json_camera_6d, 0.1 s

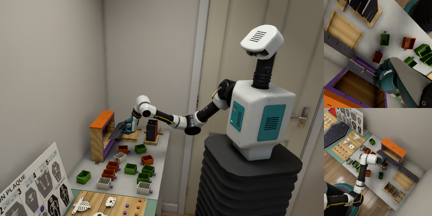R -237 120 1377, -91 31 27, 39 87 31, 0, tips 15 41 124, 24 54 125, 6 54 125, -9 41 57, -21 41 52. Base. Camera 831, 5 -92 -39
{"arm": {"position": [-0.237, 0.120, 1.377], "rotation": [0.137, -0.386, 0.912, 0.386, 0.869, 0.310], "gripper": 0.000, "thumb": [0.015, 0.041, 0.124], "index": [0.024, 0.054, 0.125], "middle": [0.006, 0.054, 0.125], "ring": [-0.009, 0.041, 0.057], "little": [-0.021, 0.041, 0.052]}, "base": [0.000, 0.000, 0.000]}

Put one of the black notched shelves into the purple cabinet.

{"arm": {"position": [-0.250, 0.134, 1.384], "rotation": [0.119, -0.381, 0.917, 0.464, 0.837, 0.288], "gripper": 0.000, "thumb": [0.016, 0.053, 0.119], "index": [0.022, 0.047, 0.123], "middle": [0.005, 0.048, 0.123], "ring": [-0.010, 0.042, 0.056], "little": [-0.021, 0.041, 0.051]}, "base": [0.000, 0.000, 0.000]}
